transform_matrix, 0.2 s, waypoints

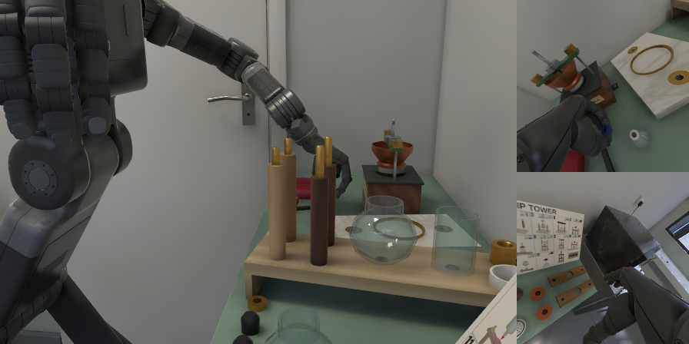R 287 -501 348, 0 0 -100, 50 -87 0, 96, tips 15 -12 123, 21 106 124, 4 106 125, -13 107 122, -28 104 102. L 449 235 56, -1 0 -100, -99 -17 1, 13, tips 15 -32 124, 24 -60 125, 5 -60 125, -10 -43 56, -22 -42 51. Base. Camera 440 -759 377, -15 95 -26, 99 15 -3
right matrix: 0.865 0.501 -0.002 0.287 0.501 -0.865 0.003 -0.501 -0.001 -0.004 -1.000 0.348; gripper: 0.096; thumb: 0.015 -0.012 0.123; index: 0.021 0.106 0.124; middle: 0.004 0.106 0.125; ring: -0.013 0.107 0.122; little: -0.028 0.104 0.102
left matrix: 0.170 -0.985 -0.005 0.449 -0.985 -0.170 -0.002 0.235 0.001 0.006 -1.000 0.056; gripper: 0.013; thumb: 0.015 -0.032 0.124; index: 0.024 -0.060 0.125; middle: 0.005 -0.060 0.125; ring: -0.010 -0.043 0.056; little: -0.022 -0.042 0.051
base: 0.000 0.000 0.000

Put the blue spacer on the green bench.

right matrix: 0.865 0.501 -0.003 0.287 0.501 -0.865 0.003 -0.500 -0.001 -0.004 -1.000 0.349
left matrix: 0.171 -0.985 -0.003 0.448 -0.985 -0.171 -0.001 0.236 0.001 0.003 -1.000 0.024; gripper: 0.000; thumb: 0.016 -0.047 0.120; index: 0.023 -0.052 0.122; middle: 0.005 -0.053 0.122; little: -0.021 -0.041 0.051
